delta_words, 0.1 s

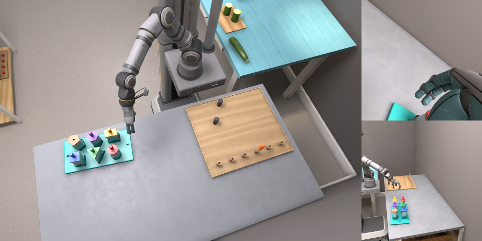R -172 983 415, 1 100 -6, -3 -6 -100, 42, tips 13 12 104, 20 67 105, 5 67 105. Base. Camera 1988, 4 91 41, 100 -4 0

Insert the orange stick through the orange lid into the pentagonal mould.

R right 67 down 5 away 3 ccw 1t500500500i500500500m500500500 B500500500
